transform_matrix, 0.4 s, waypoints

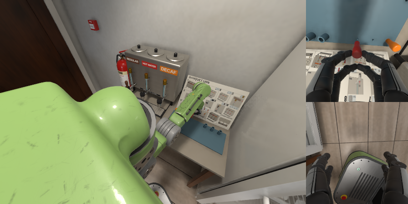R 224 -234 436, -3 -15 -99, -89 -45 9, 126, tips 18 -74 147, 18 74 147, -18 74 147, -18 -74 147. L 608 356 870, 24 11 -96, -46 89 -1, 18, tips 18 17 147, 18 -17 146, -18 -5 142, -18 6 143. Base. Head 58 46. Camera 75 69 1498, 37 59 -72, 85 -53 0
right matrix: 0.458 -0.889 -0.029 0.224 -0.881 -0.449 -0.148 -0.234 0.119 0.093 -0.988 0.436; gripper: 0.126; thumb: 0.018 -0.074 0.147; index: 0.018 0.074 0.147; middle: -0.018 0.074 0.147; ring: -0.018 -0.074 0.147
left matrix: -0.854 -0.463 0.236 0.608 -0.449 0.886 0.114 0.356 -0.262 -0.008 -0.965 0.870; gripper: 0.018; thumb: 0.018 0.017 0.147; index: 0.018 -0.017 0.146; middle: -0.018 -0.005 0.142; ring: -0.018 0.006 0.143
base: 0.000 0.000 0.000
head: 1.017 0.797

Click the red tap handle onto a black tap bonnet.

right matrix: 0.458 -0.889 -0.029 0.224 -0.881 -0.449 -0.149 -0.234 0.120 0.094 -0.988 0.436
left matrix: -0.853 -0.463 0.241 0.594 -0.450 0.886 0.110 0.368 -0.265 -0.015 -0.964 0.879; gripper: 0.003; thumb: 0.018 0.004 0.142; index: 0.018 0.002 0.140; middle: -0.018 0.001 0.140; ring: -0.018 0.000 0.140
